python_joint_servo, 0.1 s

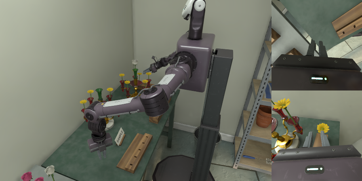R joints 73 82 -126 84 23 12 -94, 532 -479 187, 83 25 -50, 28 -96 -1, 24. L joints 79 87 -100 87 -69 0 -130, 376 540 191, 0 0 -100, -66 -75 0, 12. Torso joints 848. Base. Camera -72 1105 984, 35 -79 -51, -92 -39 -3
right.servo_j([1.266, 1.430, -2.207, 1.475, 0.410, 0.204, -1.642])
right.gripper.move(0.024)
left.servo_j([1.376, 1.511, -1.744, 1.525, -1.202, 0.003, -2.274])
left.gripper.move(0.012)
torso.move(0.848)
base.move(0.000, 0.000, 0.000)

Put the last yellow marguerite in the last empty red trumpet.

right.servo_j([1.059, 1.297, -2.130, 1.282, 0.550, 0.208, -1.556])
right.gripper.move(0.026)
left.servo_j([1.369, 1.506, -1.750, 1.518, -1.190, 0.005, -2.275])
torso.move(0.852)
